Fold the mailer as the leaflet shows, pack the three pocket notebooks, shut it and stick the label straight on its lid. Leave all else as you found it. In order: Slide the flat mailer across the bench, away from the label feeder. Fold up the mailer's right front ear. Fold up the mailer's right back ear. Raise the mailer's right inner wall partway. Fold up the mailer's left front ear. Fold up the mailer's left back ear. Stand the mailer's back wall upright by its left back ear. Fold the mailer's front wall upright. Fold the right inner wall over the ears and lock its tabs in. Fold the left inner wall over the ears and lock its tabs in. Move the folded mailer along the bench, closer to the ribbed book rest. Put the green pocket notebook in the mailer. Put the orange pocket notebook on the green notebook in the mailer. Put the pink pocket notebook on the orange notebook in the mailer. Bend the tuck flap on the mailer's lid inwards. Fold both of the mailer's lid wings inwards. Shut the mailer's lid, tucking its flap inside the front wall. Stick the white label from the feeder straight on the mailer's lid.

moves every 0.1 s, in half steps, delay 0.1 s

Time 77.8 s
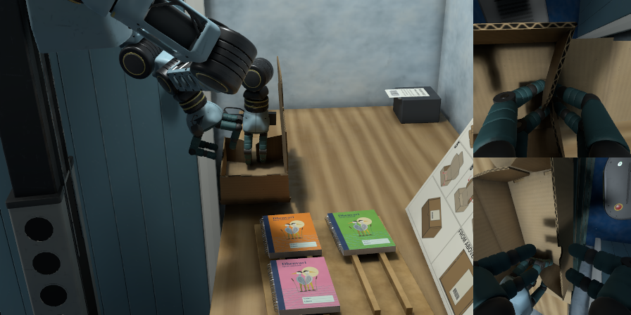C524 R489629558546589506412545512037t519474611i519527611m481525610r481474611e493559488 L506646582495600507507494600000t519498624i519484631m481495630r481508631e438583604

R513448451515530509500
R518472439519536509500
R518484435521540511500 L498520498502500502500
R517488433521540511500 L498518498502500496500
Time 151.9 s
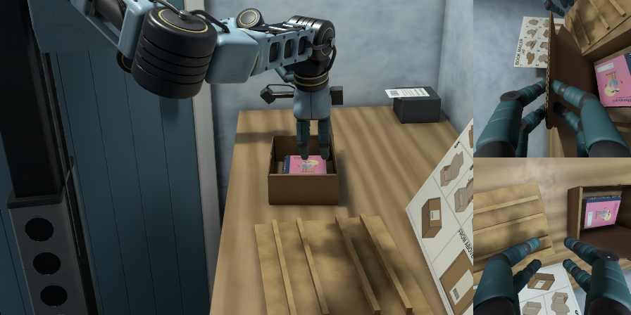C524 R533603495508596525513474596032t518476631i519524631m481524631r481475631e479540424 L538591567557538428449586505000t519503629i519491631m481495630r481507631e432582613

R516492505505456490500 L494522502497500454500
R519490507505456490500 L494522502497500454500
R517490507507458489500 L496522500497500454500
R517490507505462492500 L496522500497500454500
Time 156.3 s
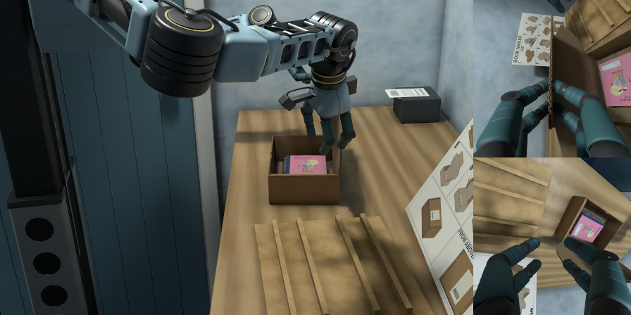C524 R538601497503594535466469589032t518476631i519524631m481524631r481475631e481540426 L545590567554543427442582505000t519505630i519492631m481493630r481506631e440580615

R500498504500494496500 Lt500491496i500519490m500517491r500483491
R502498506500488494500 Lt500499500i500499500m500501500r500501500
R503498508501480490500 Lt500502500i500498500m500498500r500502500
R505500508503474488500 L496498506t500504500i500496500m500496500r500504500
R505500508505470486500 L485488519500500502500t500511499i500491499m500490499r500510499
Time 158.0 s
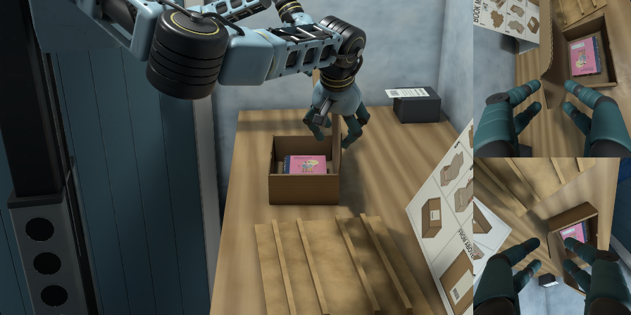C524 R544600503507589546411485544032t518476631i519524631m481524631r481475631e482541427 L545590588532577444412546513032t519524631i519476631m481476631r481524631e454569627

R507498508503466484500 L524516532521492539500
R507498510505468484500 L524516532523492539500
R507500510505470484500 L524518530521492539500
R505508518503474488500 L527522508518492535500
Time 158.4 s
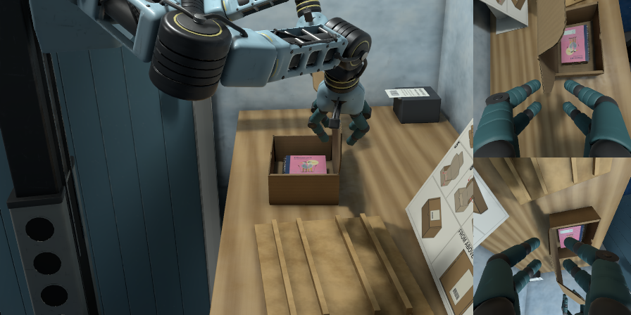C524 R546600504506587549403494523032t518476631i519524631m481524631r481475631e483542428 L550594594513589456403521513032t519524631i519476631m481476631r481524631e467561625

R504516526501482490500 L527528484516494527500
R502524536502490494500 L519536459511496517500
R503530540 L510542447
R501530540 L501544450
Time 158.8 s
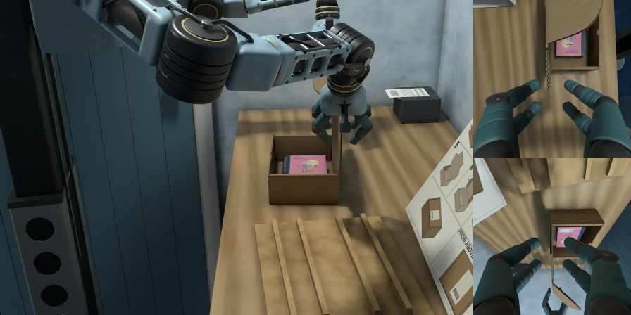C524 R547603508506586551401500511032t518476631i519524631m481524631r481475631e485544432 L554599593497594465401501511032t519524631i519476631m481476631r481524631e479553617

R500524534 L495540462
R497514522 L495526478
hold
hold
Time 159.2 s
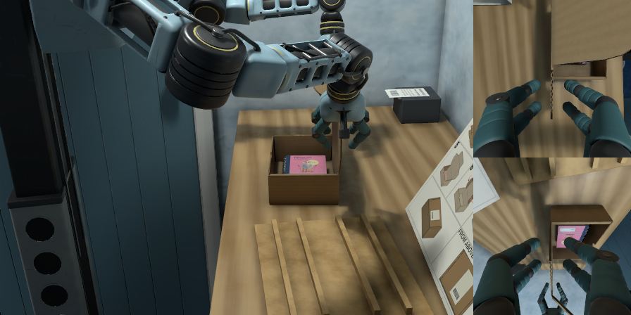C524 R547608514505585552401500510032t518476631i519524631m481524631r481475631e487547436 L555606585496594466401500510032t519524631i519476631m481476631r481524631e480554612

hold
R498498500
Rt500505500i500495500m500495500r500505500 Lt500496500i500505500m500504500r500495500
hold
Rt500505500i500495500m500495500r500505500 Lt500496500i500505500m500504500r500495500
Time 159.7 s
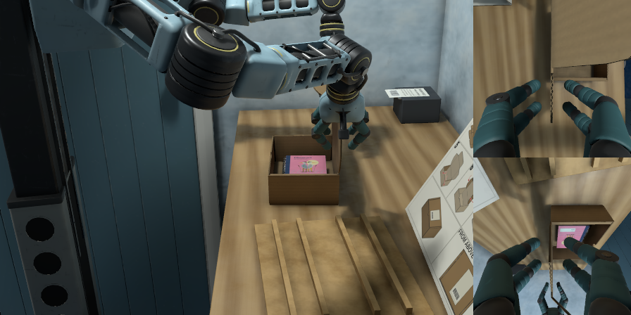C524 R547608515506586552401500510031t518477631i519524631m481523631r481476631e487547436 L555607585497594466401500510030t519523631i519477631m481477631r481523631e480554612

Rt500505500i500495500m500495500r500505500 Lt500496500i500505500m500504500r500495500
Rt500505500i500495500m500495500r500505500 Lt500496500i500505500m500504500r500495500
Rt500505500i500495500m500495500r500505500 Lt500496500i500505500m500504500r500495500
Rt500505500i500495500m500495500r500505500 Lt500496500i500505500m500504500r500495500
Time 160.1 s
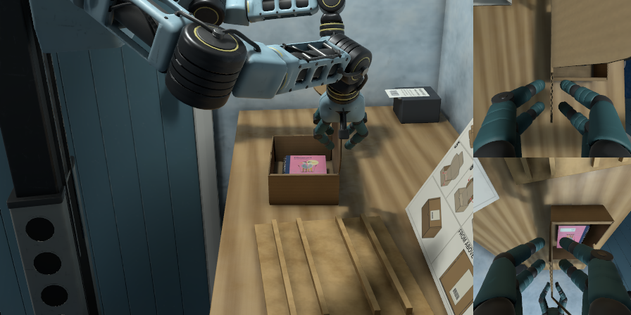C524 R547608515506586552401500510017t518484631i519517631m481517631r481482631e487547436 L555607585497594466401500510018t519518631i519483631m481482631r481517631e480554612

Rt500505500i500495500m500495500r500505500 Lt500496500i500505500m500504500r500495500
Rt500505500i500495500m500495500r500505500 Lt500496500i500505500m500504500r500495500
Rt500505500i500495500m500495500r500505500 Lt500496500i500505500m500504500r500495500
Rt500505500i500495500m500495500r500505500 Lt500496500i500505500m500504500r500495500
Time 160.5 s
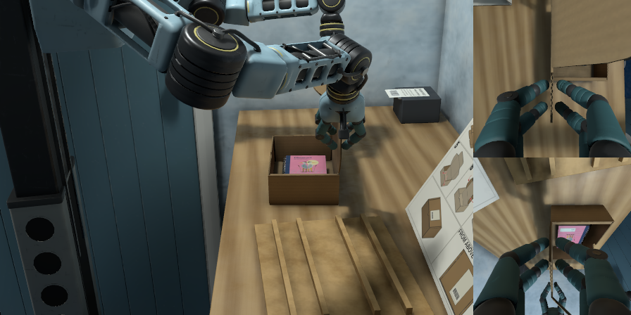C524 R547608515506586552401500510006t518490631i519512631m481511631r481488631e487547436 L555607585497594466401500510008t519513631i519489631m481486631r481511631e480554612

Rt500505500i500495500m500495500r500505500 Lt500496500i500505500m500504500r500495500
Rt500500499i500500499m500499500r500505500 Lt500496501i500501500m500504501r500499500
Rt500506497i500491496m500491496r500508496 Lt500496500m500504500
R498500502t500512494i500482491m500483491r500516492 Lt500499500i500502499m500501500r500498499
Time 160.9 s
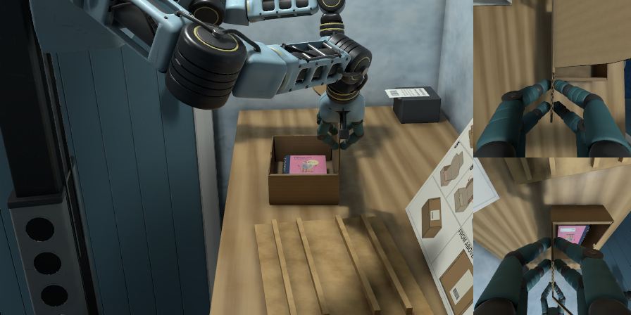C524 R547608515506586552401500510000t518492632i519509632m481509632r481492632e487547436 L555607585497594466401500510001t519509631i519492632m481490631r481508632e480554612

Rt500516491i500476486m500476485r500522486 L498500500t500494497i500512495m500508496r500488495
Rt500515492i500477487m500477486 Lt500489494i500520490m500517491r500480490
Lt500485492i500525486m500523487r500475486
Rm500478487 Lm500522487r500477486
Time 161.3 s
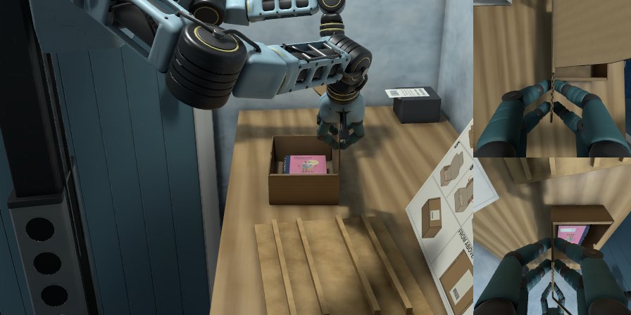C524 R548608515506586552401500510000t518494630i519507631m481507631r481494631e487547436 L555607585497594466401500510000t519507631i519493631m481492631r481506631e480554612

hold
L496498500500498500500i500524486
R496498500500508500500 L494498500500492500500
R494498502500516500500 L492498503500482500500
R488498503500526500500 L486498501500472498500
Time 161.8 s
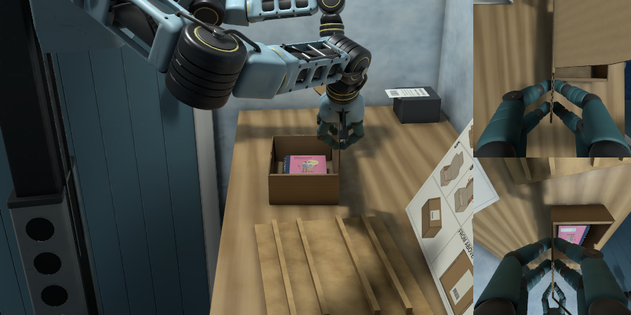C524 R547608515507586551401500513000t518494630i519507631m481507631r481494630e487547436 L555607585498594466400500507000t519507630i519494631m481492630r481506631e479555612

R484498503500534498500 L482498501500464498500
R480498505500540498500 L480498501500460498500
R480498505500542498500 L480498499500460498500
R480500507502542498500 L482498497500458496500
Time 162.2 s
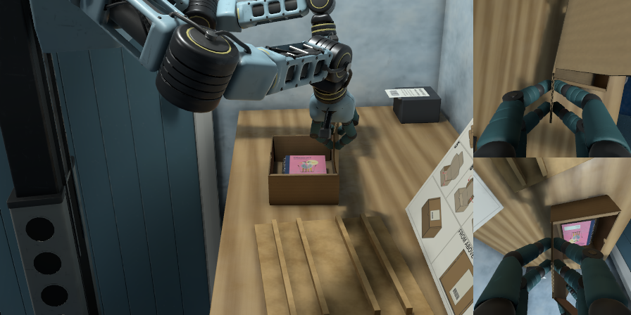C524 R545608515518586548406501534000t518494630i519507631m481507631r481494630e485547433 L552607585506594466401501485000t519507631i519494631m481492630r481505631e474560615

R482500507502540498500 L482500497498458496500
R483500509502540498500 L482500495498458498500
R483500509502542498500e494510502 L484500495498458498500
R483500511502542496500 L483500493498458498500
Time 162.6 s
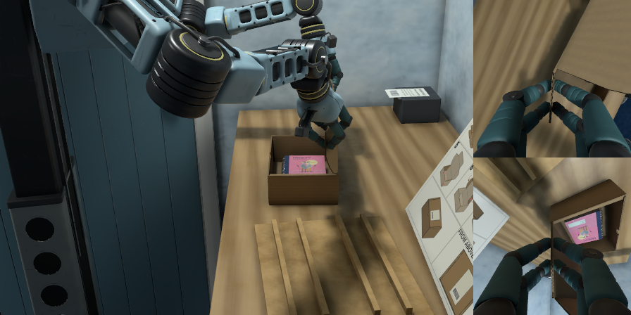C524 R543608516531585542417502556000t518494630i519507630m481507631r481494630e482548431 L550607585517593469408503460000t519507631i519494631m481492631r481505630e467566617

R483500511502542496500 L483500493498458498500r500479488
R483500513502542498500 L483500491498458498500
R485500513502542498500 L485500491498458498500
R485500515502540496500 L485500489498458496500
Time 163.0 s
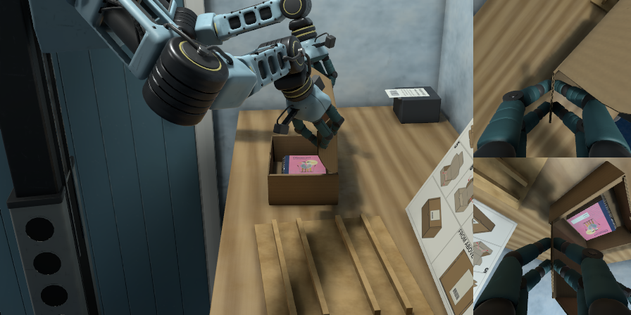C524 R541608518543584533435503576000t518494630i519507630m481507631r481494630e481551433 L547607583526593473422503437000t519507631i519494631m481492631r481505631e461570616

R485502515502540494500 L483500489498458496500
R485502515504540494500 L483502489496460494500
R485502517504542494500 L483502489496460494500
R487502517504542494500 L483502487496460494500
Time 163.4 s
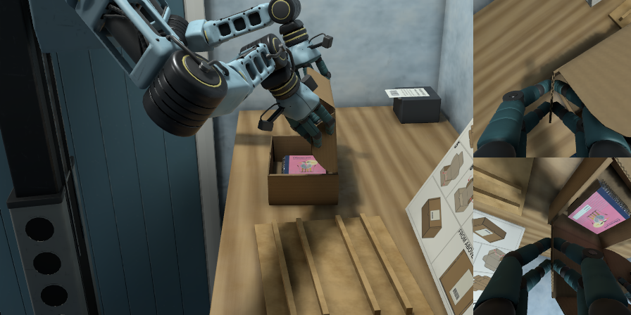C524 R539608520552582522456504590000t518494630i519507630m481507630r481494630e480557437 L545607582534592479441504419000t519507631i519494631m481492631r481505631e455575614

R487502517503542492500 L485502487496458494500
R487502515503540492500 L485502487496458494500
R489502517503540492500 L487504485496460494500
R489504517504540494500 L489504485493460492500e478514477
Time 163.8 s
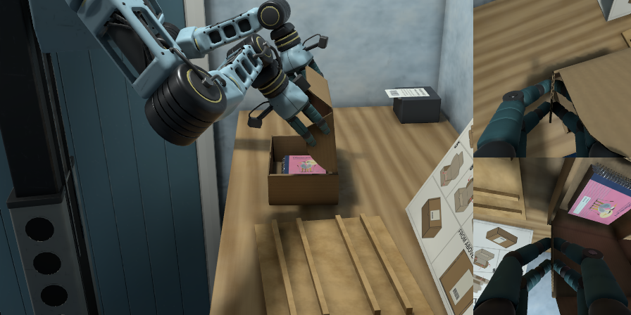C524 R537609523560579510480503598000t518494630i519507630m481507631r481494630e479563444 L543608580542590487464503407000t519507631i519494631m481492630r481505631e450578611

R491504517505540492500 L489504485493460492500
R491504517505540492500 L489504485494458494500
R491504517505540492500 L491504485494458494500
R493502517506540494500 L493504484494458494500
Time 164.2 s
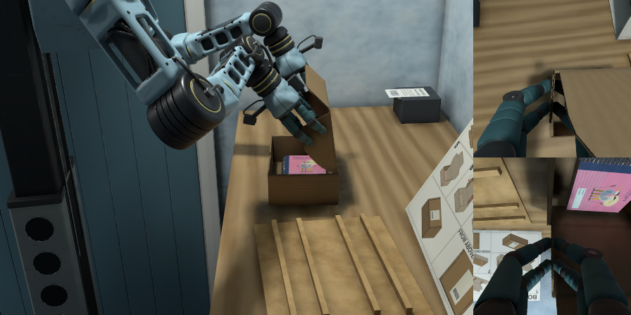C524 R536609525564577496506500600000t518494630i519507630m481507630r481494630e478569453 L541608578548587494489499401000t519507631i519494631m481492630r481505631e446581606

R493504517505538492500 L491504485493462492500
R485510513503526482500 L483510491495474484500
R474518508500514470500 L474518496496486472500
R468524504497504462500 L466524500495494462500
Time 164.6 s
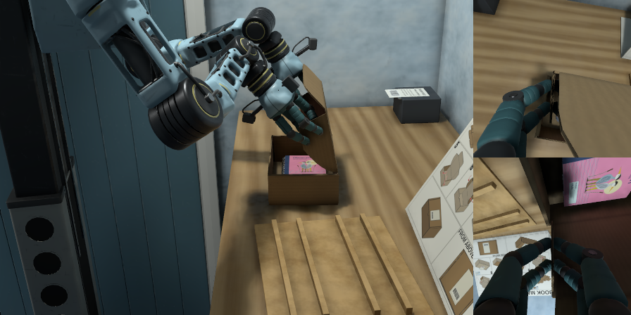C524 R534610527568572485526496597000t518494630i519507630m481507630r481494630e477573462 L540609576555584501509495401000t519507631i519494631m481492630r481505631e441583600

R466530504495500458500 L466528500497498458500
R468532504495498458500e480512505 L468532502497502458500e407498524
R472534502493498458500e483510509 L470534502499504458500e415494522
R474534500491494459500 L472534504501508460500e423490515
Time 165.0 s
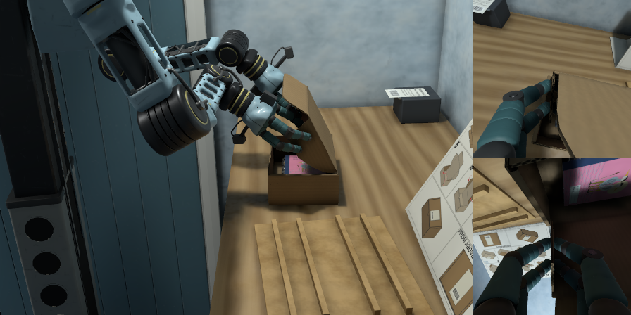C524 R529615528584552483525492596000t518494630i519507630m481507630r481494630e472576462 L534613577574567500509490401000t519507631i519494631m481492630r481505631e424584603

R476534498489490461500 L474534506503510462500e432490505
R482530497490488469500 L478530505504510466500
R486524497490490475500 L484526503504510474500
R492514499 L490516501503506484500
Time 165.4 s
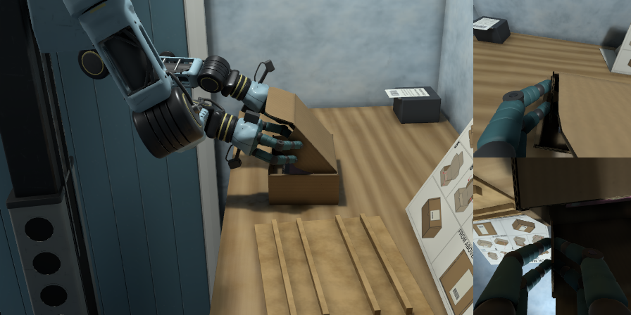C524 R526620528594531485518493598000t518494630i519507630m481507630r481494630e470577464 L531618578587548496501490400000t519507631i519494631m481492630r481505631e412583605

hold
hold
hold
R498500500t500511495i500483491m500483491r500517491
R498500500498500500500t500504498i500494497m500494497r500506497
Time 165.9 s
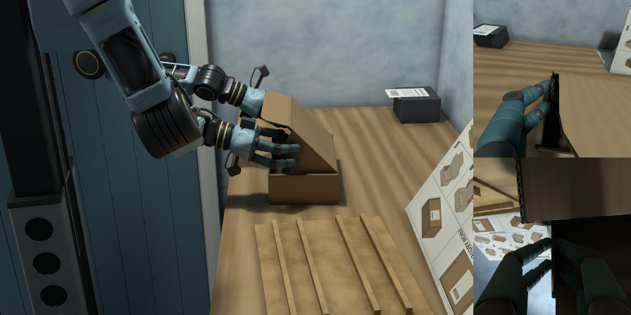C524 R525621528596526486516494599000t518494630i519507630m481507630r481493630e469578465 L530620578590544495499491400000t519507631i519494631m481492630r481505631e409582603

R496498498t500499500i500501500m500501500r500499500
R496498498498498500500t500497500i500503500m500503500r500497500
Rt500495500i500505500m500505500r500496500
R492498501t500483500i500517500m500517500r500483500
R472492500498498500500t500470499i500527501m500527501r500472500
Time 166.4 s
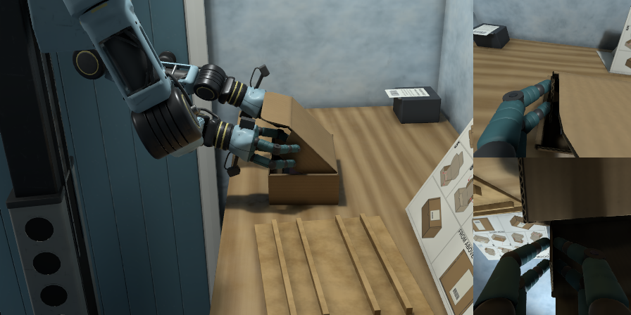C524 R525621528596526487515495599005t518489631i519510631m481510631r481490631e469578464 L530620578590544495499491400000t519507631i519494631m481492630r481505631e409582603

R448486502496496500500t500458496i500535500m500535500r500465500
R426480501494494500500t500462499i500538500m500538500r500462500
R415478494494494500500t500478500i500529499m500529499r500472499 Lt500485492m500523487r500480489
R433482454t500491501r500483499e485494453
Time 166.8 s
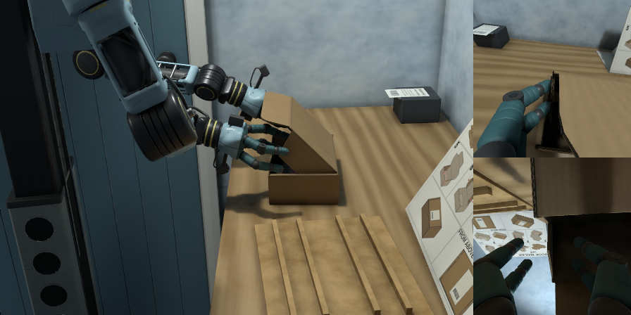C524 R517619528596526489513497599081t518447630i519544632m481544632r481455632e467578463 L530620578590544495499491400000t519507631i519494631m481492630r481505631e409582603

R462490410e492476418
R492494382500498504500e501456392
R512492381503494512500e504440381
R536486413505488522500e515430395
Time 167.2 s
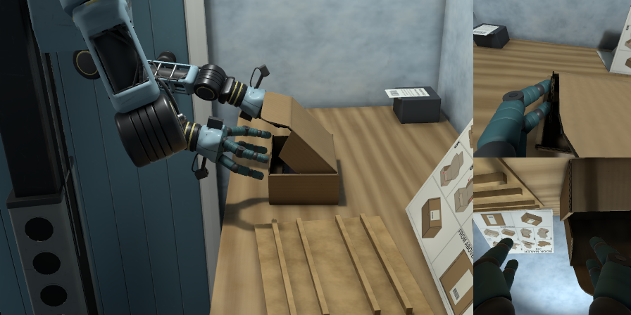C524 R508617516596527491510499599107t518438631i519561631m481561631r481439631e464575450 L530620578590544495499491400000t519507630i519494631m481492630r481505631e409582603

R557480452508482532500
R571476477511480537500
R573474487511478539500
R573472489511478539500
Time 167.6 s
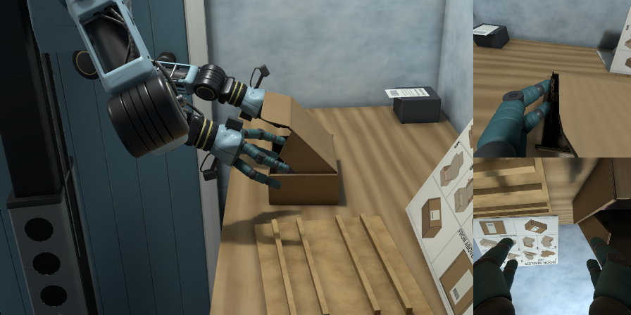C524 R517614504590544501501495600108t518438631i519562631m481561631r481438631e468562433 L530620578590544495499491400000t519507630i519494631m481492630r481505631e409582603

R573474489511478539500
R574474491511478539500
R570476497511476539500
R565480516511476539500
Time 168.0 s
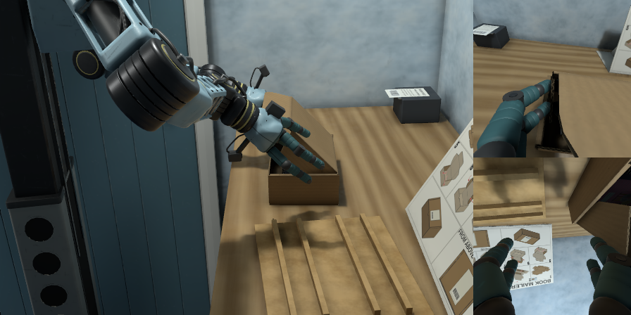C524 R530611502575564516490488599108t518438631i519562631m481561631r481438631e472548424 L530620578590544495499491400000t519507630i519494631m481492630r481505631e409582603

R559486538511478539500
R553494569513478541500e567484544
R544502593513478541500e579494565
R541506605511478541500
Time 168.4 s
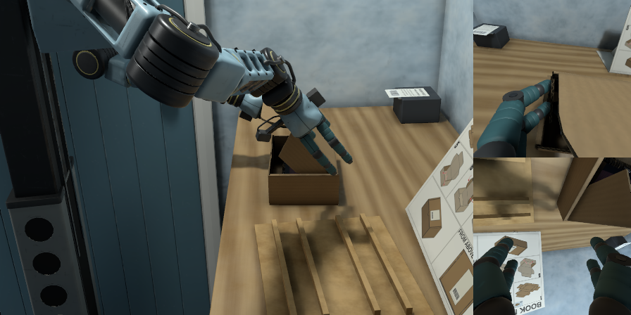C524 R542609508554579530480477595108t518438631i519562631m481561631r481438631e480542426 L530620578590544495499492400000t519507630i519494631m481492630r481505631e409582603

R538508610511478541500
R538508612511476541500
R538508612511476539500
R538510612511478539500
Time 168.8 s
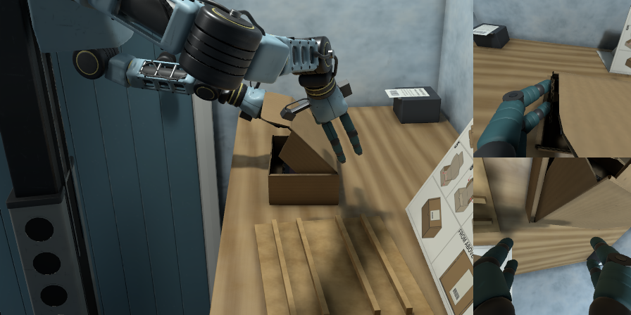C524 R549611528527587542474465590108t518438631i519562631m481561631r481438631e495543443 L530620578590544495499491400000t519507630i519494631m481492630r481505631e409582603

R535518606511480537500
R522548583510484529500
R506578554507490520500
R488580525
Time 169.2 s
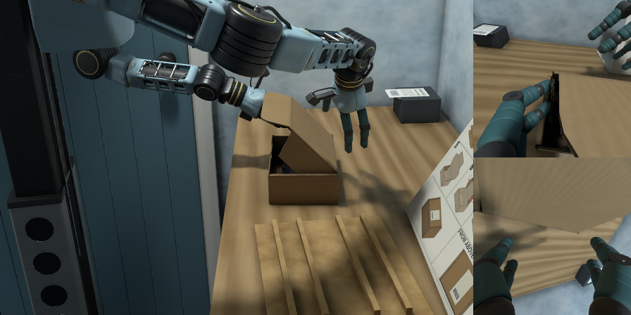C524 R556614547501587549472453584108t518438631i519562631m481561631r481438631e502546468 L530620578590544495499491400000t519507630i519494631m481492630r481505631e408582603

R477560510500500504500
R478534501
hold
hold
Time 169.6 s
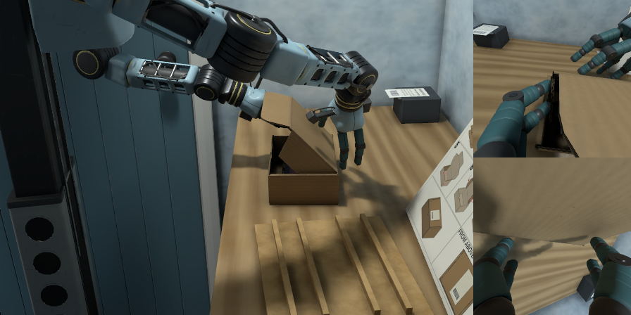C524 R553626551496586551473450582108t518438631i519562631m481561631r481438631e500551478 L530620578590544495499492400000t519507630i519494631m481492630r481505631e408582603

hold
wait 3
R498498496
hold
hold
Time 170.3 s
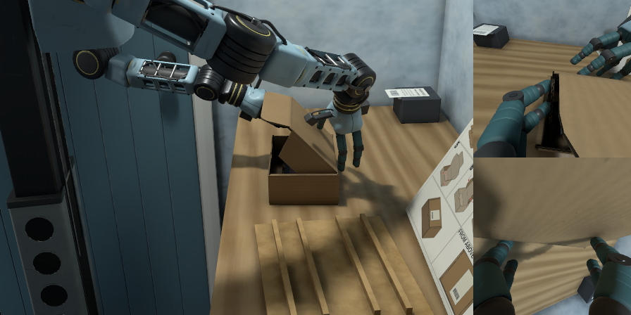C524 R553626551496586550473450583108t518438631i519562631m481561631r481438631e500552477 L530620578590544495499491400000t519507630i519494631m481492630r481505631e408582603

hold
R498500498
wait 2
Lt500492496i500512494m500512494r500490495
R498498500500498500500 L496500498t500501500i500501500m500501500r500501500
L482492501502502500500t500502500i500498500m500498500r500502500
L462482505504504500500t500504500i500496500m500496500r500504500
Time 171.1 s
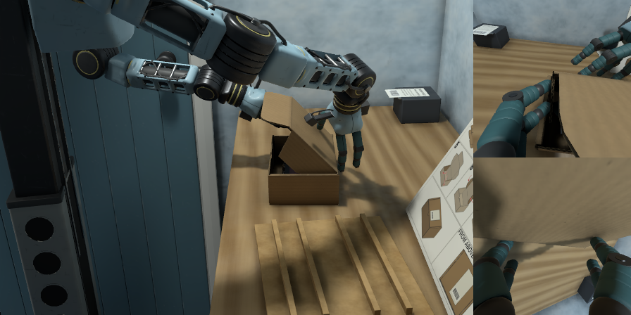C524 R553626550496586550473450583108t518438631i519562631m481561631r481438631e500552477 L530620578590544495499491400000t519508631i519493631m481491631r481506631e408582603

L436470508506506500500t500510500i500488500m500490500r500512500
R496498498 L417460512508508499500t500523499i500477499m500476499r500523500e431464541
L407454514508508499500t500531500i500468499m500467499r500532500e421454545
L406450508508510499500t500535500i500463499m500463499r500537499e423448543
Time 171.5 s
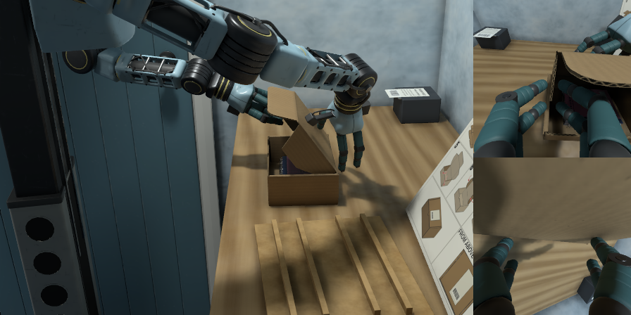C524 R553626550496586551473450582108t518438631i519562631m481561631r481438631e500552477 L520615579589545494496495400022t519520631i519482632m481480631r481518631e399578608

L424444477507508510500t500532501i500462500m500464500r500539500e452464529
L446436442507504522500r500528499e491490509
L464432418506502532500t500513499e523520480
L476436415506502536500
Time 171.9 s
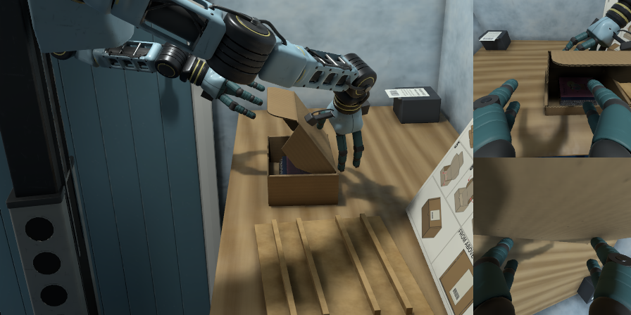C524 R553626550496586550473450582108t518438631i519562631m481561631r481438631e500552477 L506606576586550492491499400105t519561632i519440632m481438632r481560632e390571613

L499450430505502540500m500499500
L524464446503502540500
L541484459503502540500
Ri500499501 L544504463502502536500
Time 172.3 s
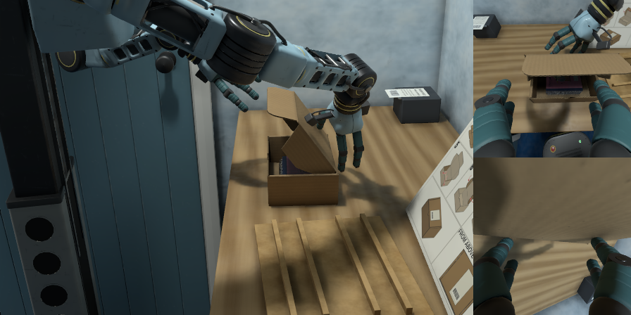C524 R553626550496586551473450582108t518438631i519562631m481561631r481438631e500552477 L505597564572569494491500400112t519566631i519434631m481434631r481566631e400579603

L534522470502502528500
L521532479501502516500
L507526489
L500514498500500502500
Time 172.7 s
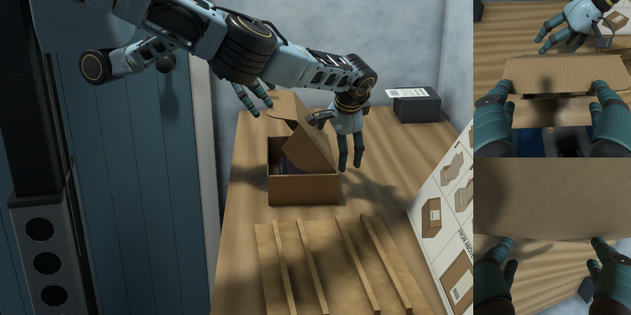C524 R553626550496586551473450582109t518438631i519562631m481561631r481438631e500552477 L512600558558581494490500400112t519566631i519434631m481434631r481566631e415584592

L498504500
Ri500499500
Li500500499
hold
